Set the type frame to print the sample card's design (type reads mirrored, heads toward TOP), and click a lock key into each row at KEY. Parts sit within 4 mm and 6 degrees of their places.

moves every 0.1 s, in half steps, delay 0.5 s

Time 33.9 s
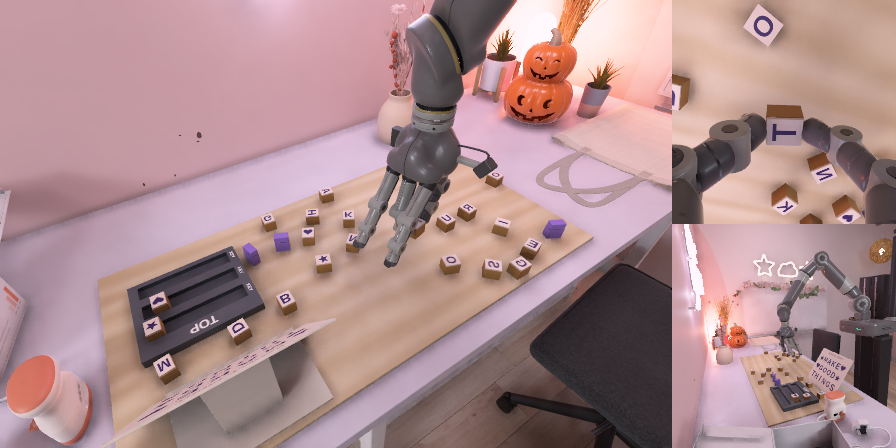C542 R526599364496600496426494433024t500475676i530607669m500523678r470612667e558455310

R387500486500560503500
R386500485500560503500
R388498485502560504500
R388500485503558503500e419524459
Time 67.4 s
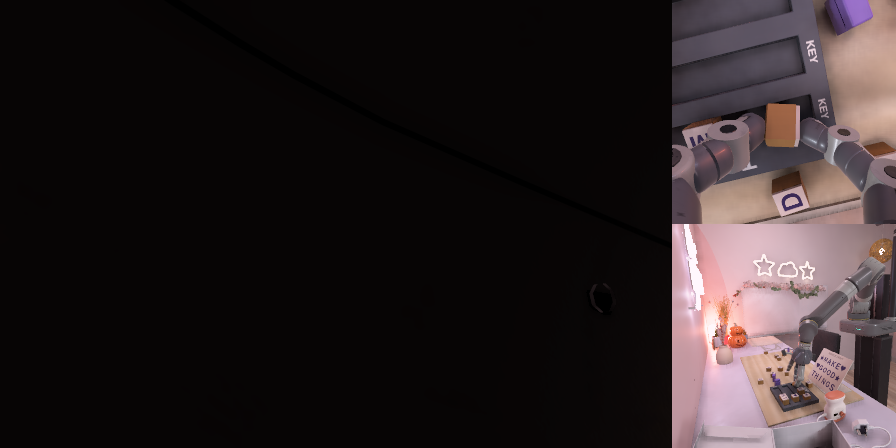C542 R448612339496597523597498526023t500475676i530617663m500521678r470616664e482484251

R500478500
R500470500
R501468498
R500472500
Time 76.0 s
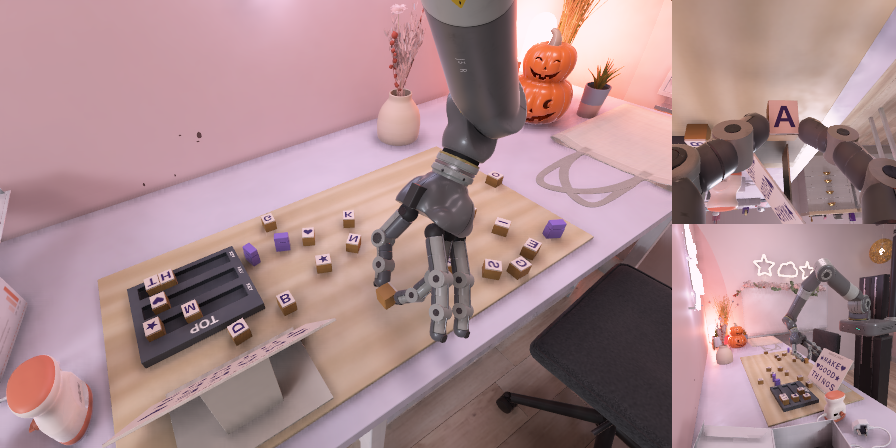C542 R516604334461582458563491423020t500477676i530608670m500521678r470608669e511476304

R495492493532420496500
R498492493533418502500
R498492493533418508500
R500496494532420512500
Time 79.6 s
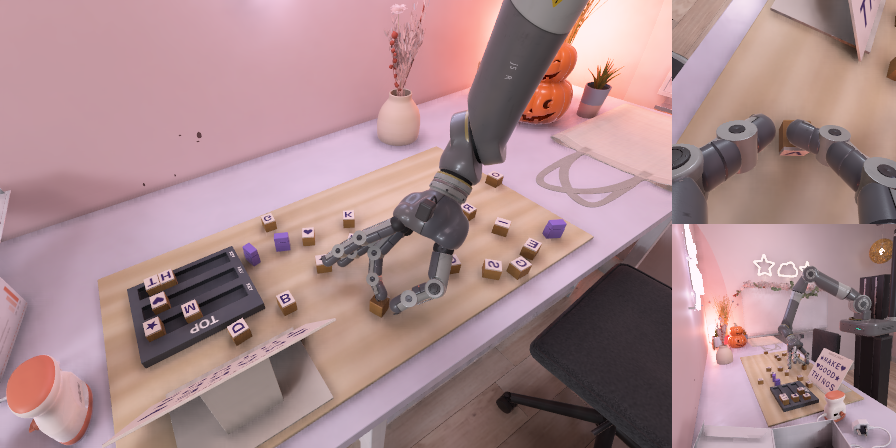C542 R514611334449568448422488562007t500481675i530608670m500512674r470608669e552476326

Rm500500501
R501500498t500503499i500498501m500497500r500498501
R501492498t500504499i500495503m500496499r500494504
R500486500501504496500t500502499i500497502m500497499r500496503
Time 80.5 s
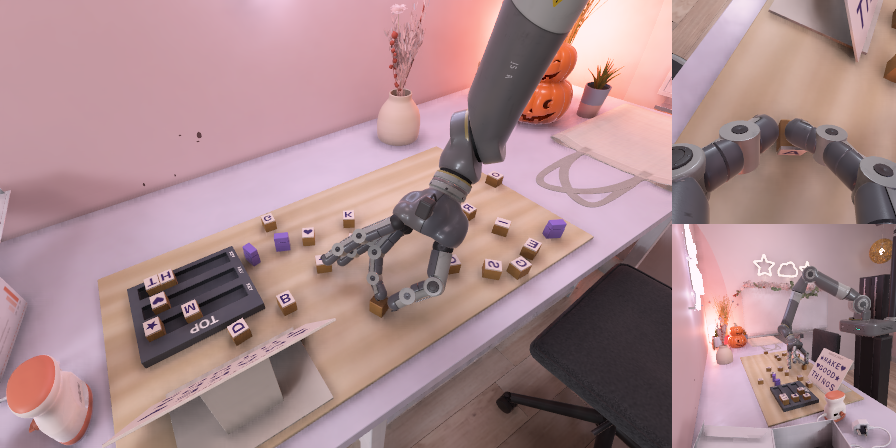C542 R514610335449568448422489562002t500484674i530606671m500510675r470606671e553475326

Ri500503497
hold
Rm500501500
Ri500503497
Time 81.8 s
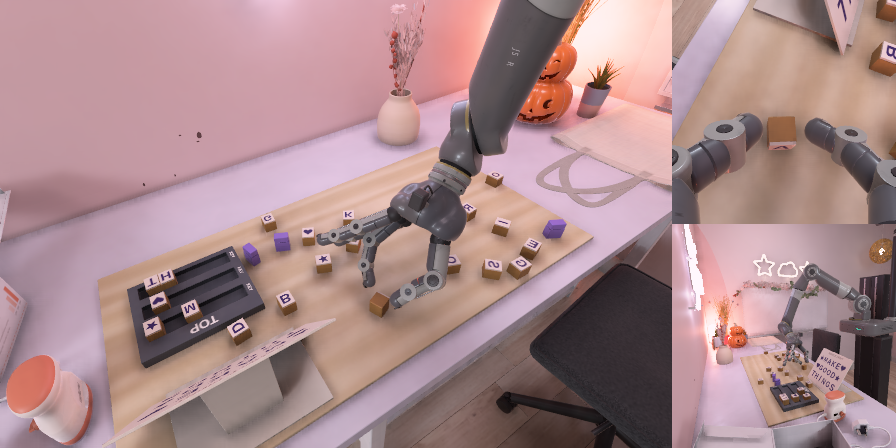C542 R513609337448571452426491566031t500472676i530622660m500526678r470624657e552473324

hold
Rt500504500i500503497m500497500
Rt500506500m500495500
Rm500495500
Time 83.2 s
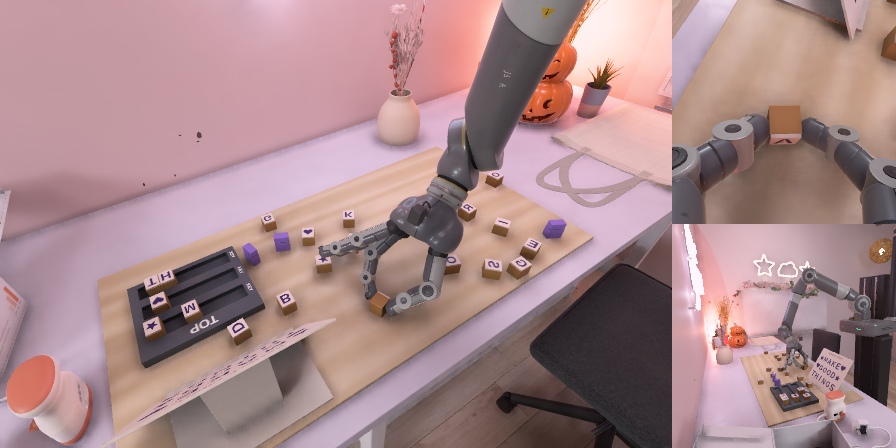C542 R513615337447570452426490567021t500477676i530619662m500521678r470623659e552478327

R501446498501502498500i500499501
R500442494512514486500e480422440
R499454492525528471500
R498468487532536464500
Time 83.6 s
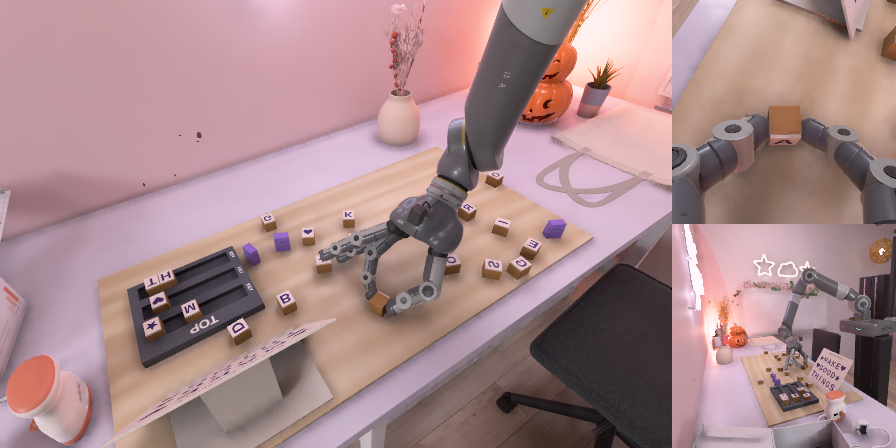C542 R513615337447570452426490567020t500478676i530616664m500521678r470613666e552478328

R501476487530540460500
R501482490527540460500
R498488490522534463500
R499492492516526466500e461472432
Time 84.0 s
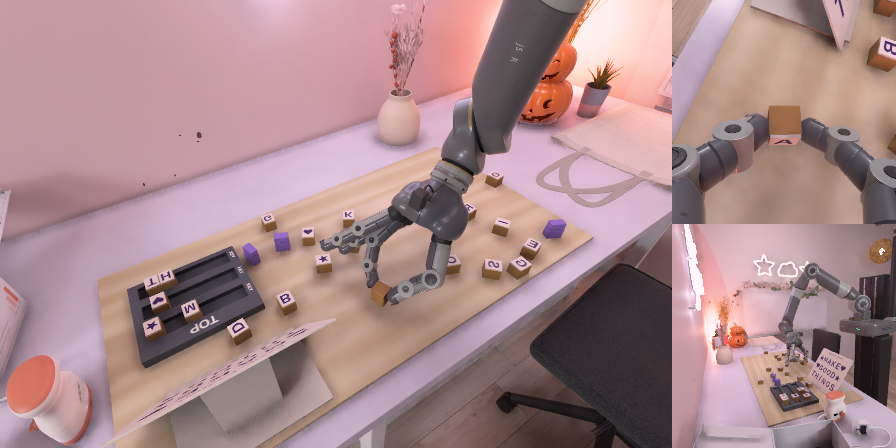C542 R514607337448574457429491570020t500478676i530612667m500521678r470608669e551468321

R500494494514524469500e462482443
R500496494512524471500e451490444
R497498492509522471500e440500445
R497500495509522471500e430510444
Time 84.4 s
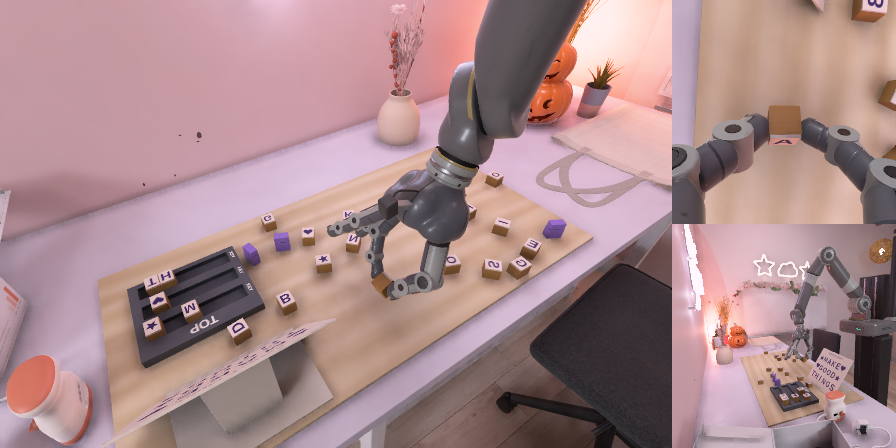C542 R514601335464593488449491586020t500478676i530614666m500521678r470608669e542450298

R498502496508522473500e423518446
R500502494507520471500e421526447
R500504494506524468500e415538445
R497508497506530460500e400558447
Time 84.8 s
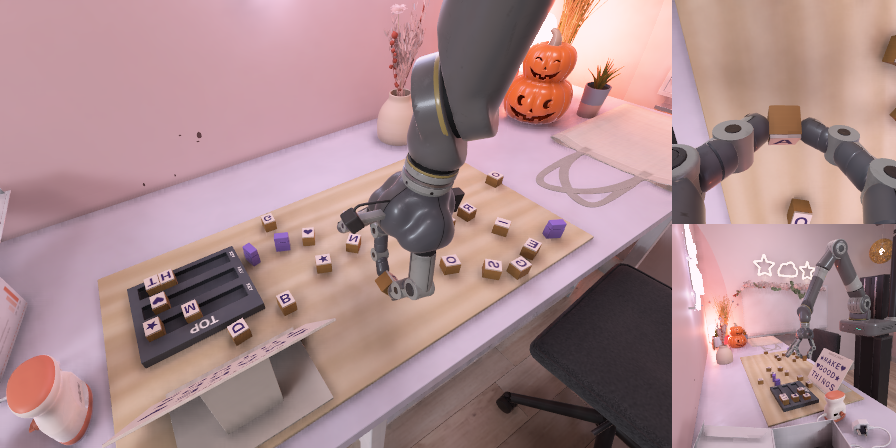C542 R514600334485599504465491593020t500478676i530614666m500521678r470608669e534445284

R497510497504536450500e395576459
R496514499502540446500e406588487
R497518500498542445500e419596522
R497524503494540447500e437602557
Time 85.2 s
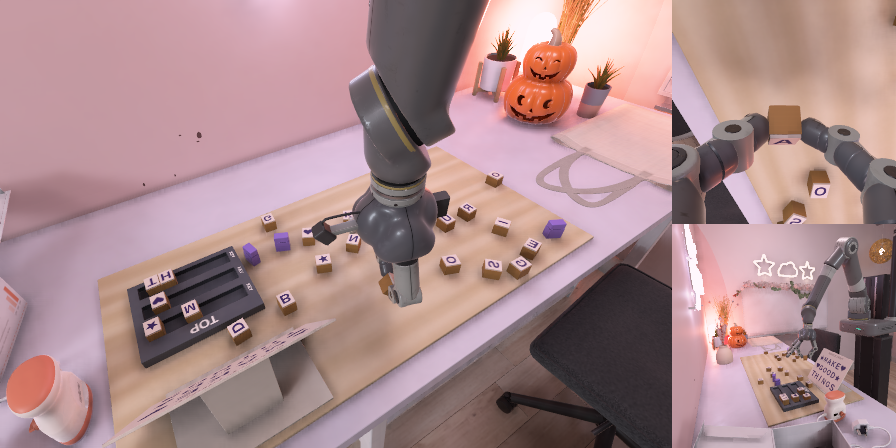C542 R515600332506599510479492598020t500478676i530614666m500521678r470608669e519448273

R499534504489540448500e455610585
R499542504490534457500e472604587
R502548504494518476500e484578558
R503548500
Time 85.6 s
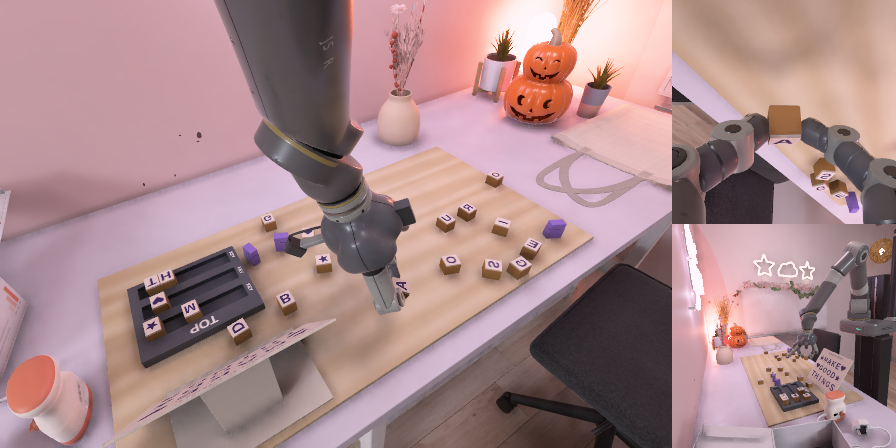C542 R515601331540591506503492600020t500478676i530614666m500521678r470608669e500462265

R503534497
R500522500
R502514501
R500508500
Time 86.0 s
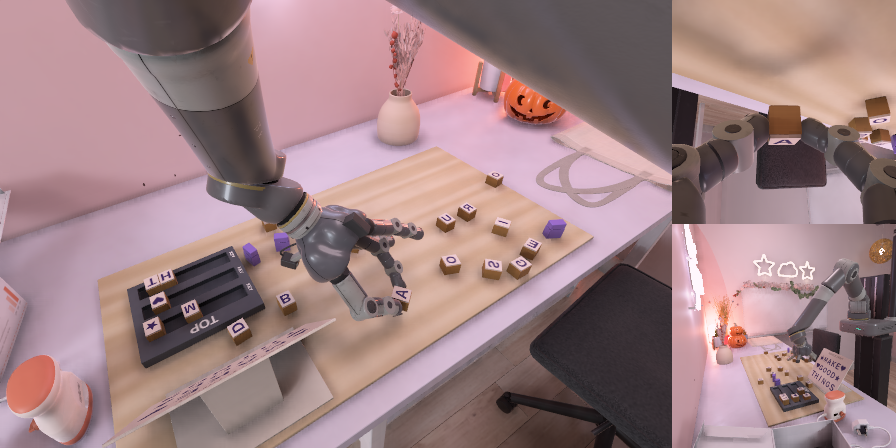C542 R515606331567573488527491596020t500478676i530614666m500521678r470608669e490484280

R500502500
hold
hold
Rt500503499m500496499
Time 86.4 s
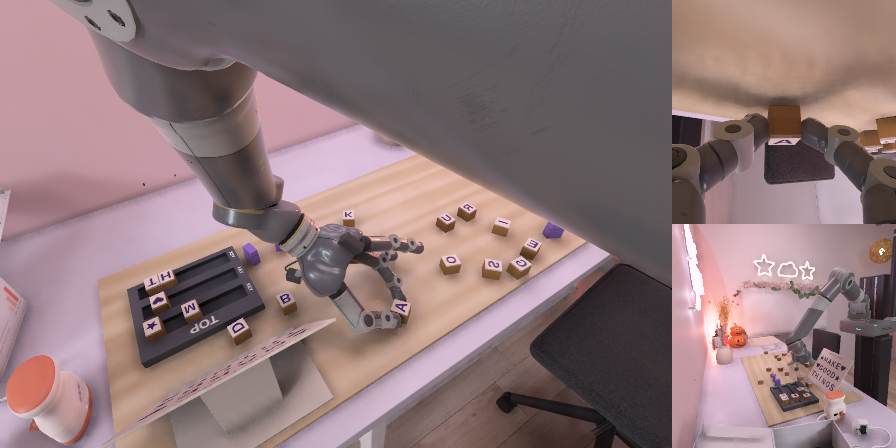C542 R515615332571569484531491595020t500478676i530614666m500521678r470608669e488491284

Rt500501500m500499500
Rt500499500m500501500
Rt500497500m500502500
Rt500496500m500503500
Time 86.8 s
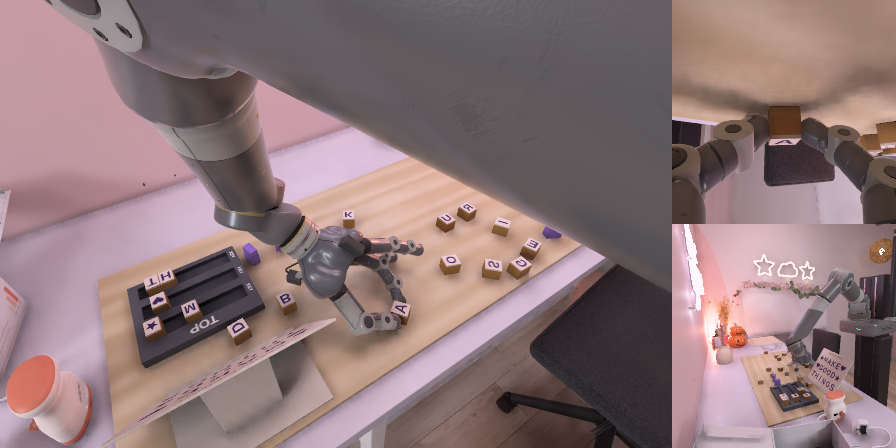C542 R515616332571569484531491595020t500478676i530614666m500521678r470608669e488492284

Rt500495500m500504500
Ri500503497m500503500r500505496
Ri500507495r500511492
Ri500508493r500513491
Ri500509493r500510492
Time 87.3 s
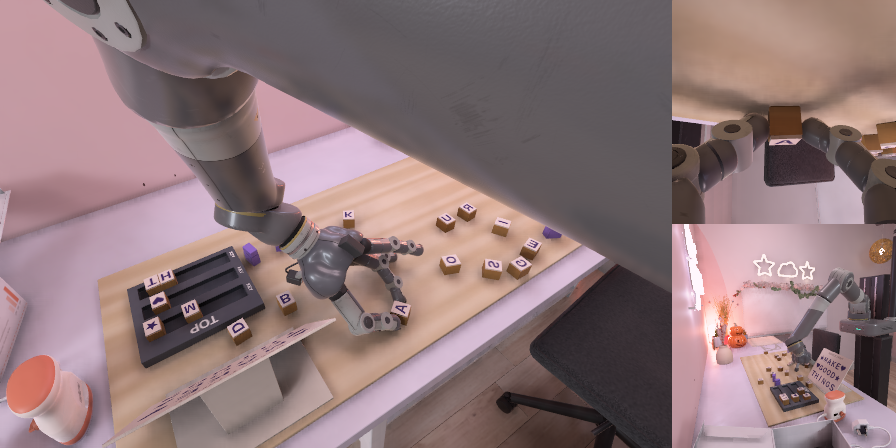C542 R515616332571569484531491595023t500476676i530614666m500523678r470608669e488492284

R500490500i500505496
R500464500i500505496
R501446498500492506500i500503497r500502498
R501446496502470515500
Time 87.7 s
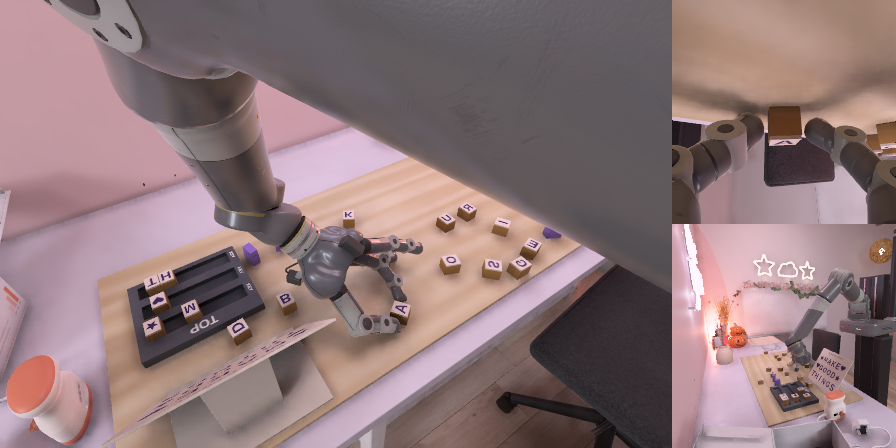C542 R515616332571569484530491595031t500472676i530615666m500526678r470613666e488492284

R504458493503450524500t500499500i500503497m500501500r500502499
R505470491501440530500
R507478492497434534500i500505496
R508482494494432534500
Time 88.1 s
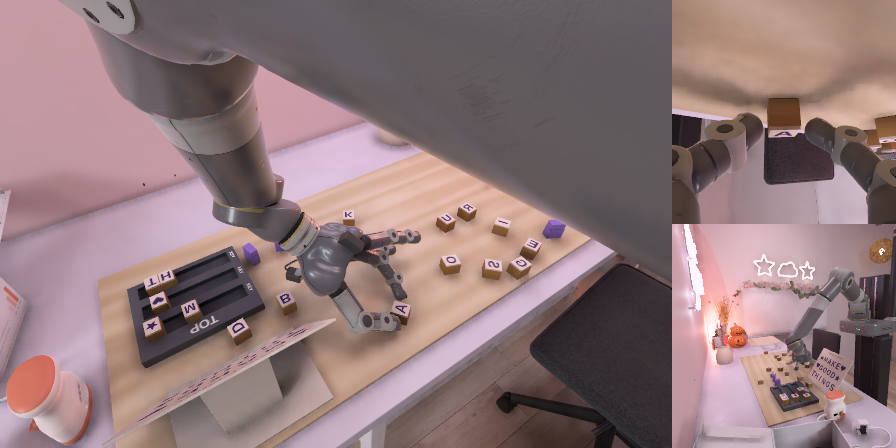C542 R515613332571569484530491595032t500472676i530622659m500526678r470622659e488489283

R508484494489432533500i500502498
R510490495485434532500
R513494498482440530500
R511500499483450522500e572464536
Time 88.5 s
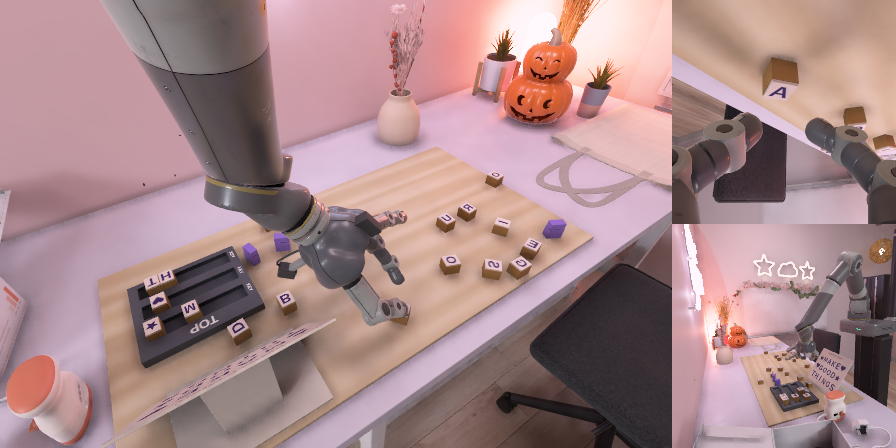C542 R516604331560580506500493600033t500471676i530621660m500527678r470625656e496469272

R507506501486460517500e555482537
R504508501485464514500e556488546
R505506504484464512500e562492551
R505508504482464511500e562498554
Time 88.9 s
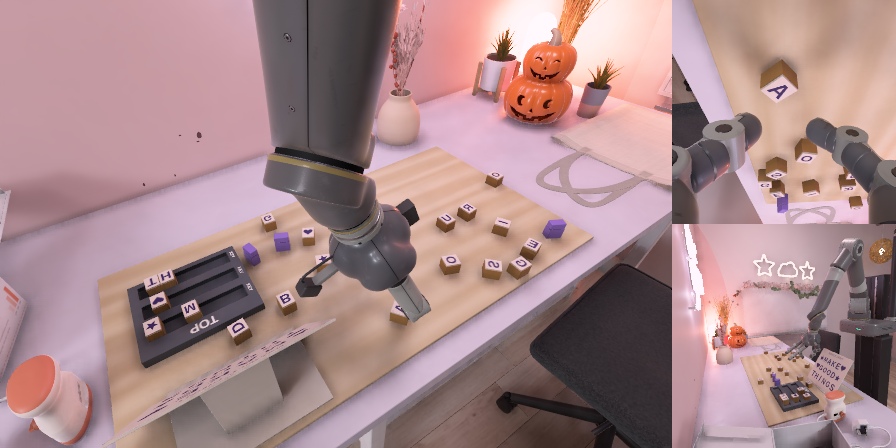C542 R517601330529593522451495587033t500471676i530625657m500527678r470625657e515450270

R505510504482466511500e560504555
R503512503484470510500e552508553
R502518504486476507500e536514550
R500520503490486505500e521516540
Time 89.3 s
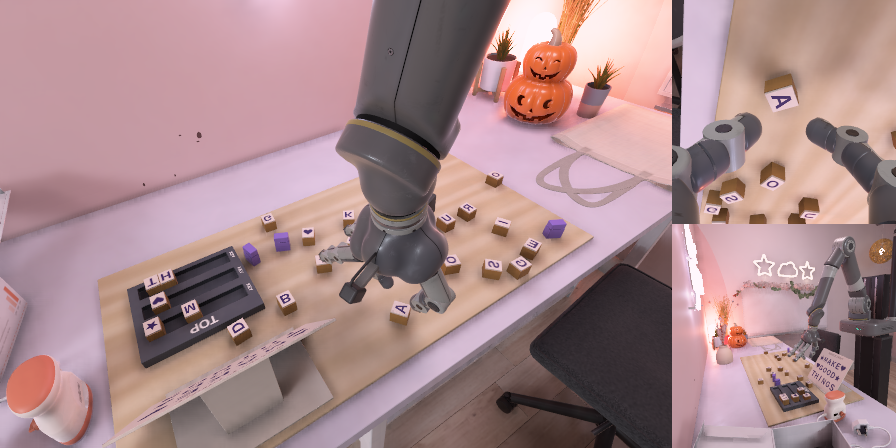C542 R518602330510598518425496566033t500471676i530624657m500527678r470625657e529445278

R500512500495494503500e510508522
hold
hold
hold
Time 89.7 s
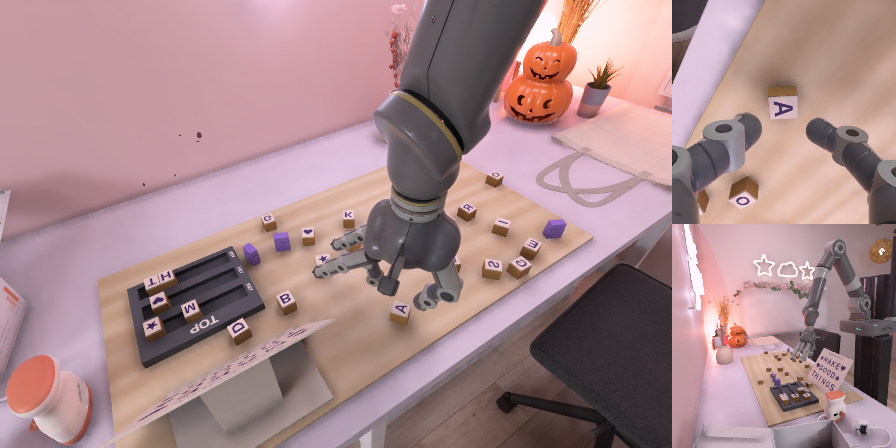C542 R519604330499600507410496544033t500471676i530624657m500527678r470625657e540445289

R502514501499502502500
R503526503
R502532504
R500528500
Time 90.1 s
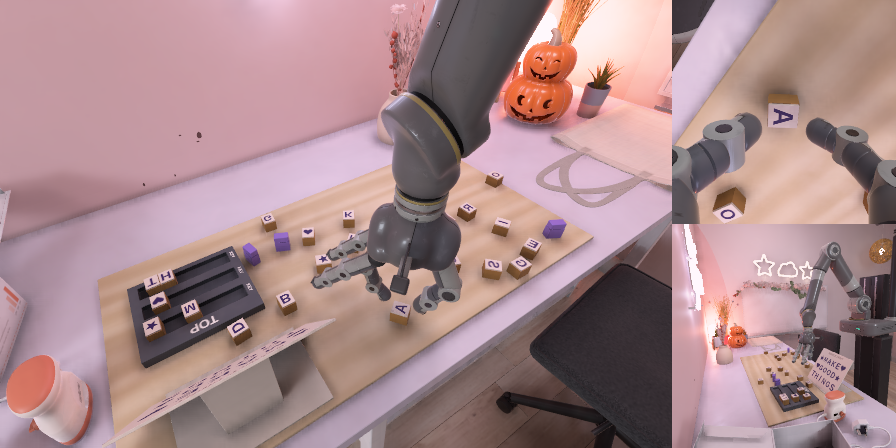C542 R519606330497600502407496537033t500471676i530624657m500527678r470625657e543447295

R500520497
R500512500
hold
R500500500
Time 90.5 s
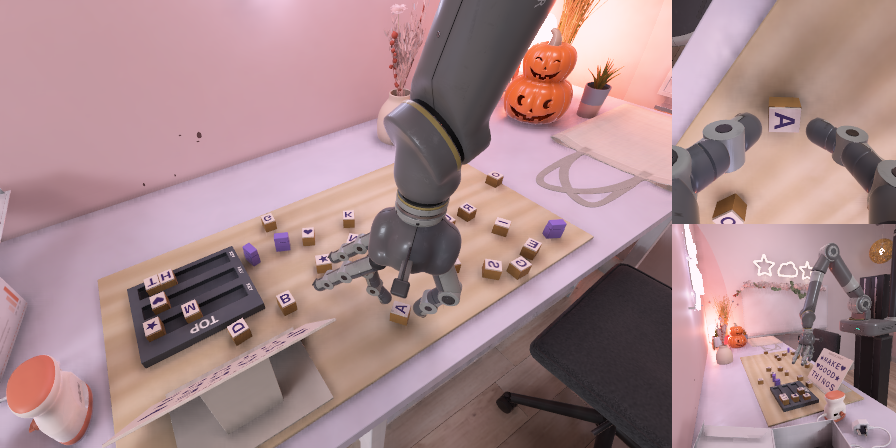C542 R519609330496600502408496538033t500471676i530624657m500527678r470625657e542449297

Rt500505500m500495500
Rt500506500m500494500
Rt500506500m500494500
Rt500501499m500498499
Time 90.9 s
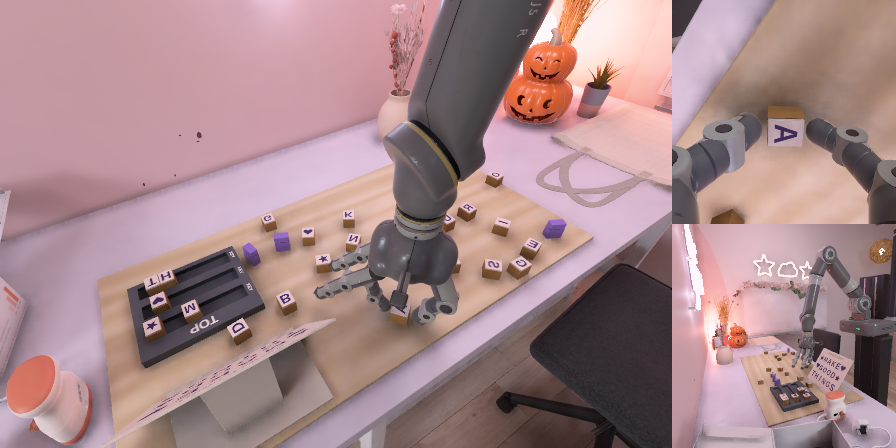C542 R519614330496600501408496538033t500471676i530624657m500527678r470625657e540452301

Rt500503499i500497503m500494498r500498502
Ri500493506r500495504
Rt500504499i500493506m500494498r500493506
Ri500495504r500494505
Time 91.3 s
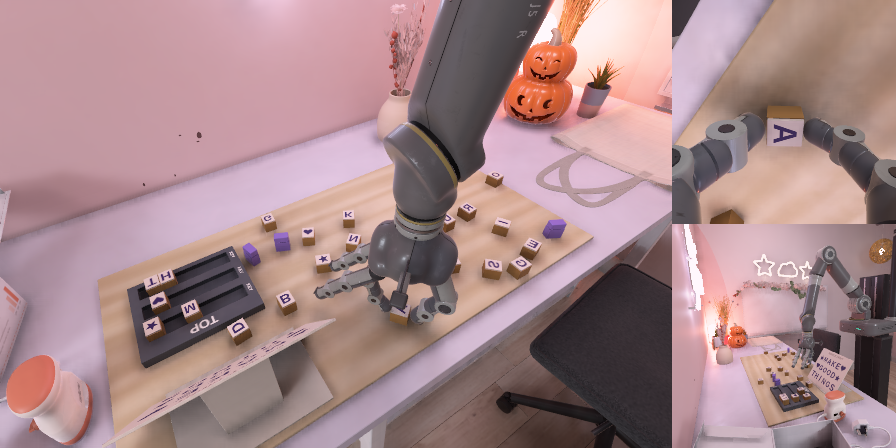C542 R519614330496600502408496538027t500474676i530624657m500524679r470625657e540452301

Ri500495504r500493506
Rt500504499i500495504
Rr500497502
R500494500i500498501r500500499
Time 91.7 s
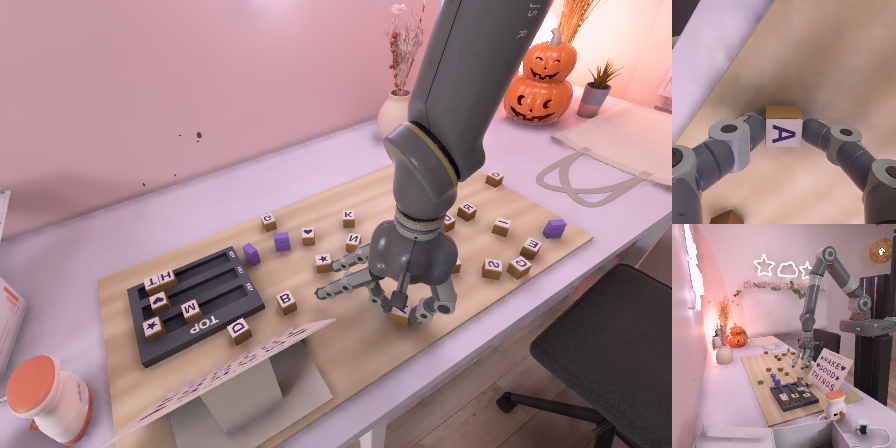C542 R519614330496600502408496538025t500475676i530622660m500523678r470623659e540452301

R500468500i500501499r500501499
R494438500500496500500i500500499r500497502
R467426501499478502500i500497502r500494504
R435432504499456502500i500495503r500495503
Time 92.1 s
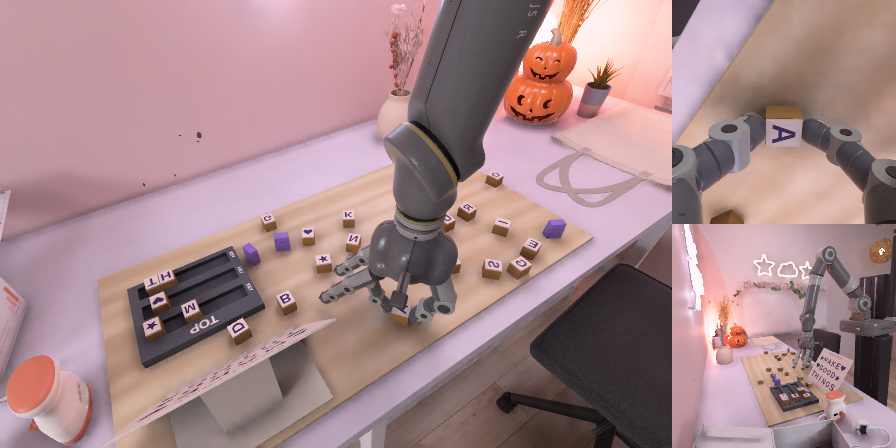C542 R519614330496600502408496538024t500475676i530616665m500522678r470616665e540452301

R413456509499434502500
R404480509499420502500i500497502r500498501
R407496509499414502500
R413500509499414504500
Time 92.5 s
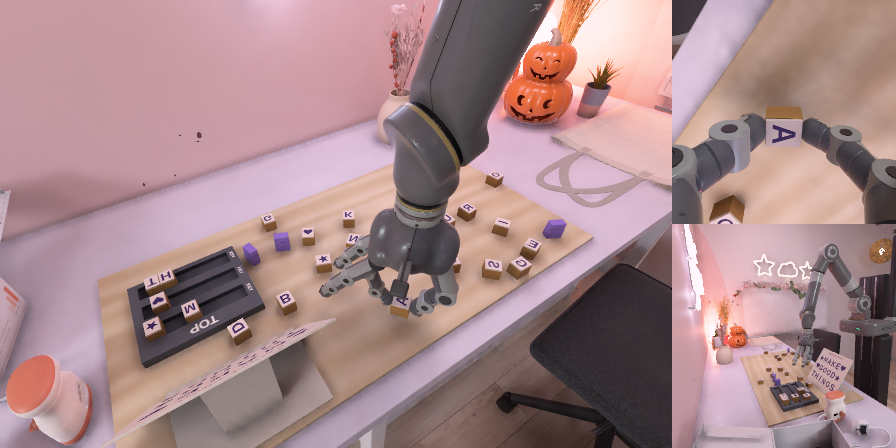C542 R518607330496600502407496537024t500475676i530613666m500522678r470614666e543448296

R417500507499416504500
R418500508497416503500
R418502508497416503500
R420502507497416503500
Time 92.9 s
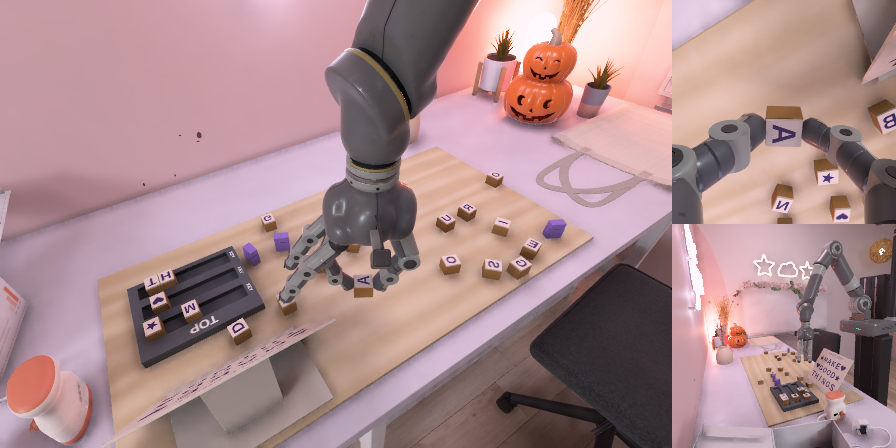C542 R501597331495600499400495492024t500475676i530609669m500522678r470608669e544446293

R418500506497416503500
R417500507497416503500
R413504509499416502500
R408508508497416500500
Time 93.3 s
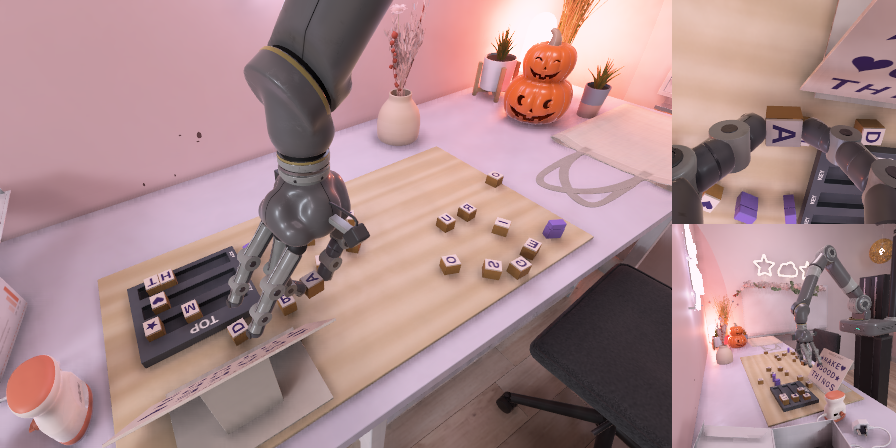C542 R483597333496600494427493432024t500475676i530608670m500522678r470607670e540453302

R404516506497420500500
R407528506499428502500
R434538503500452500500
R465540501500478500500
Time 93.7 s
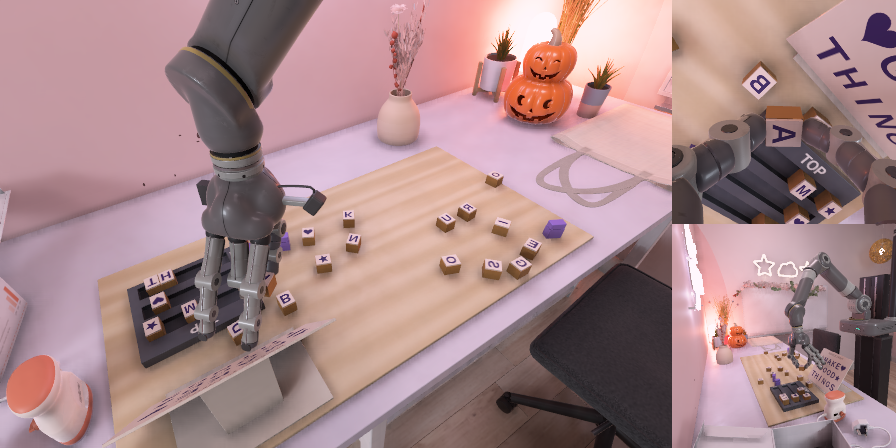C542 R465597334499599490483490402024t500475676i530608670m500522678r470607670e534464311

R489524501502492501500
R499508502
hold
hold
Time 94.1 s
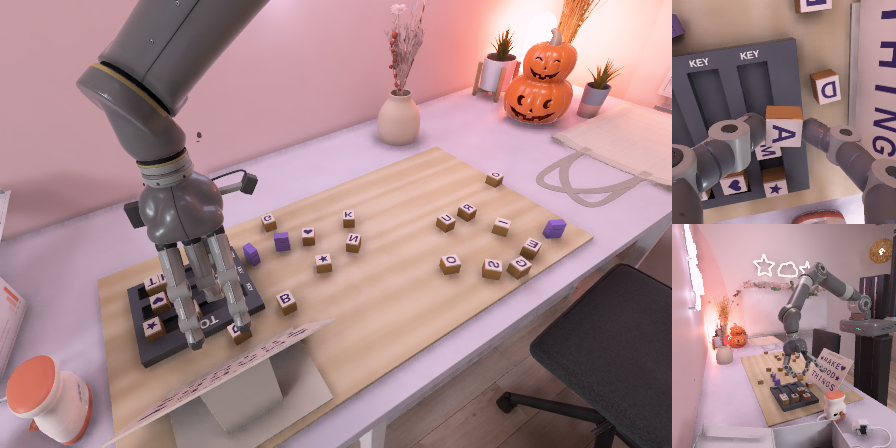C542 R444601335506599489542487410024t500475676i530608670m500522678r470607670e520481315

hold
hold
R498498499
hold
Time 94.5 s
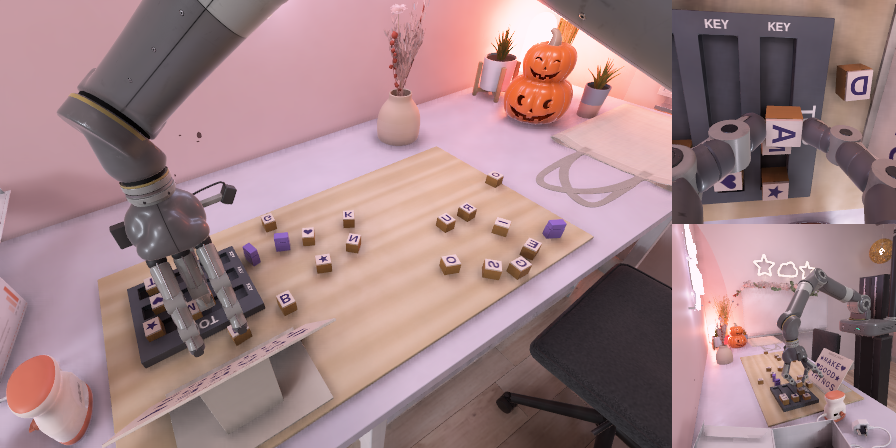C542 R440606336508599490551487415024t500475676i530608670m500522678r470607670e515487315

R500498500
hold
hold
hold
R500500503499500502500
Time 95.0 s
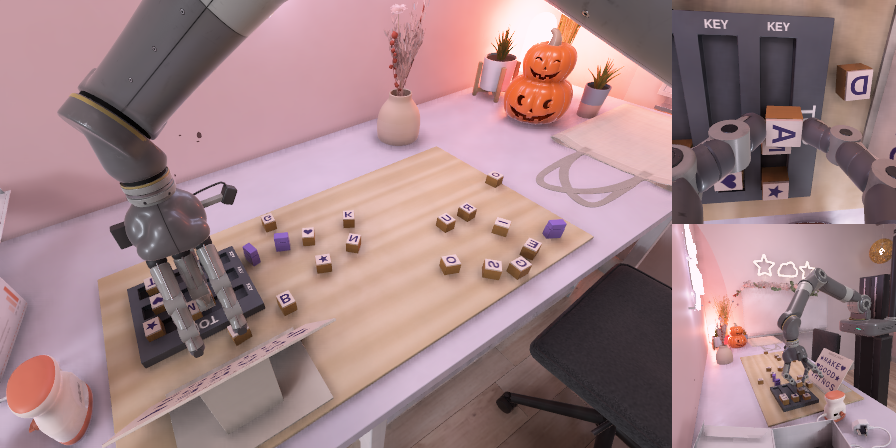C542 R440606335508599490551487415024t500475676i530608670m500522678r470607670e515487315

R502500507497500503500
R502508507
R500516503
R500518500
R500516500
R500512500
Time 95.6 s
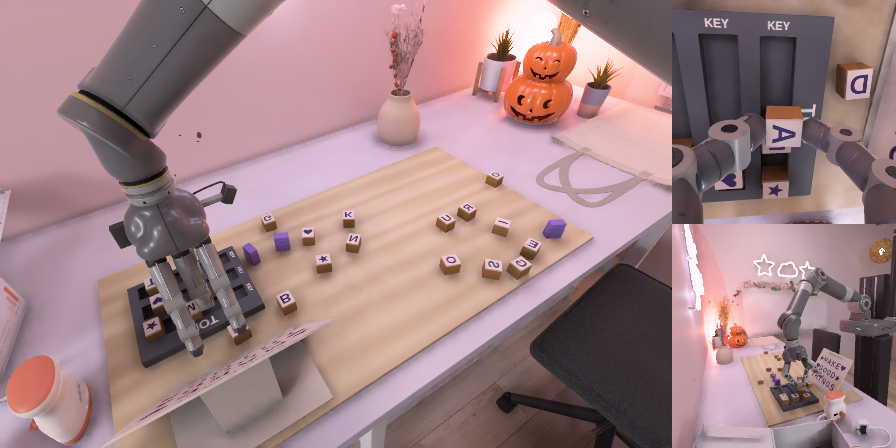C542 R440606336507599489551487415024t500475676i530608670m500522678r470607670e515487315

R499506502502500501500
R499502502503500503500
R501502498506500502500
R503504497509500505500
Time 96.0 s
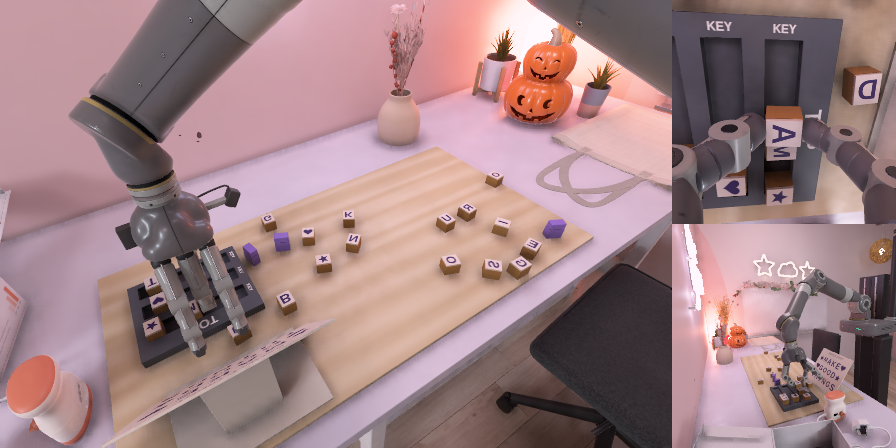C542 R440609337506599489551487415024t500475676i530608670m500522678r470607670e515489316

R502506494510500506500
R495504490507500504500
R485502490503500503500
R481502489502500501500
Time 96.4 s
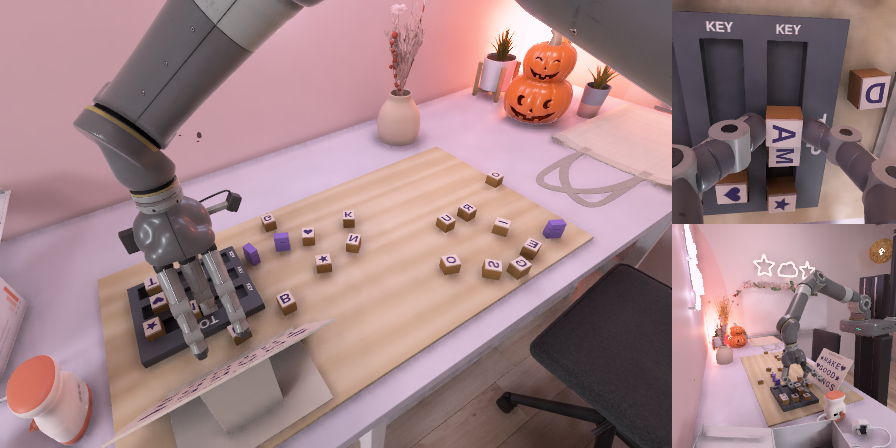C542 R439610337505599490551488415024t500475676i530608670m500522678r470607670e515489317

R481500489
R482500487
R481500489
R479500487
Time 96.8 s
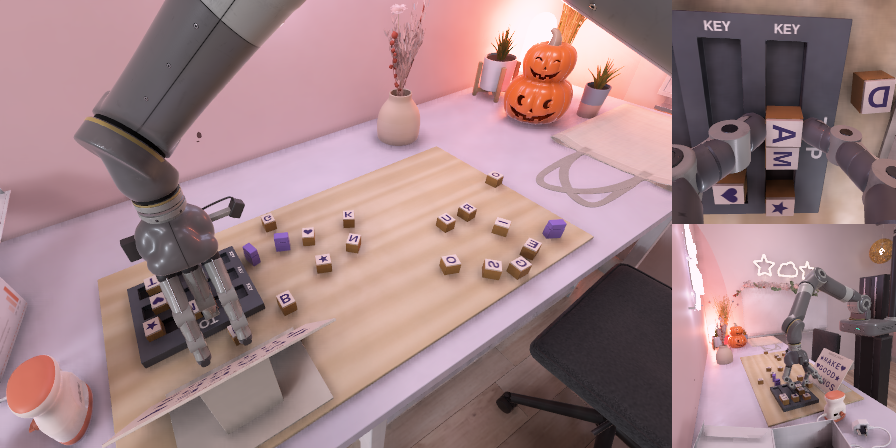C542 R440611336502600495552495414024t500475676i530608670m500523678r470607670e515486315

R481500489
hold
hold
hold
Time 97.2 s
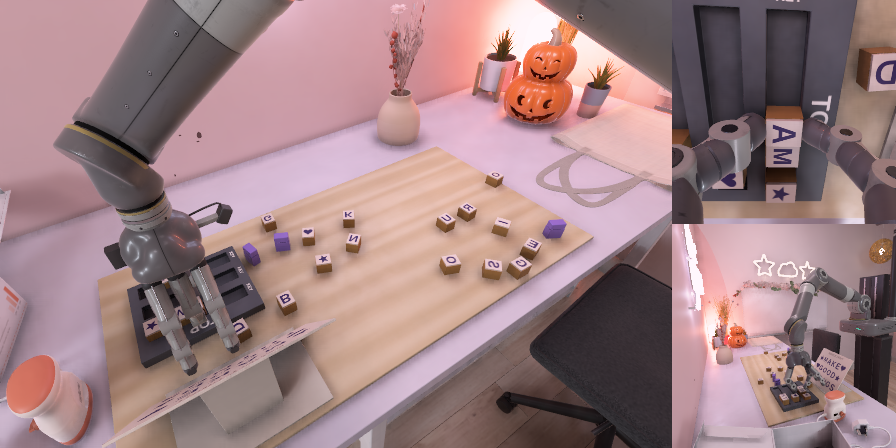C542 R435612333501600496552496414024t500475676i530608670m500523678r470607670e513487313

hold
Rm500496499
Rt500501500m500499500
Rt500499500m500501500
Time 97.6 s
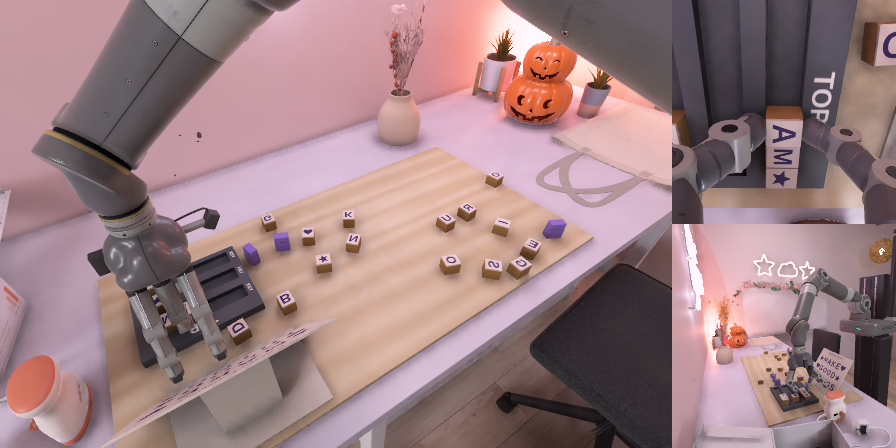C542 R431612331502600497552496414024t500475676i530608670m500523678r470607670e510488312

Rt500498500m500502500
Rt500496500m500503500
hold
hold
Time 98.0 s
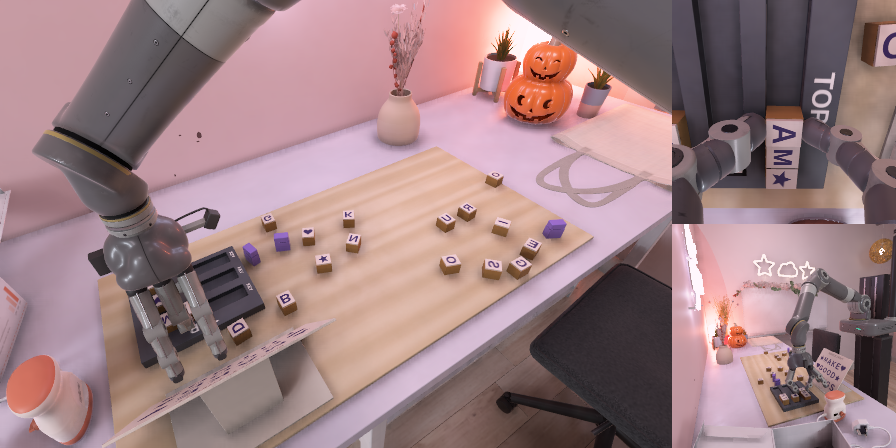C542 R432612331501600496552496414024t500475676i530608670m500523678r470607670e510488312

hold
R502496501
R510472504500502500500t500499500
R523448507500508500500i500507495r500507495
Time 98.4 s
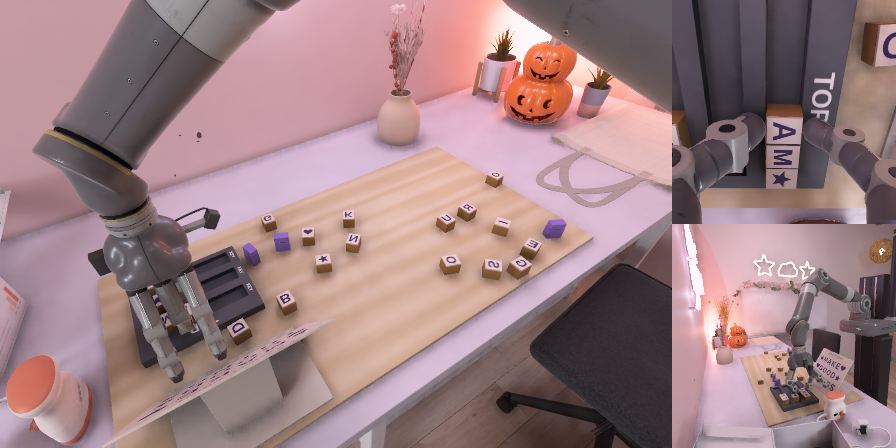C542 R432612331501600496552496415030t500473676i530608670m500526679r470607670e510488312

R556446517500522500500t500500499i500512492r500512492
R590462528500536500500i500513490r500512491
R604480535500544500500i500509493r500510493
R607490535498548499500i500505496r500506495
R607496532498552499500t500499500r500504497
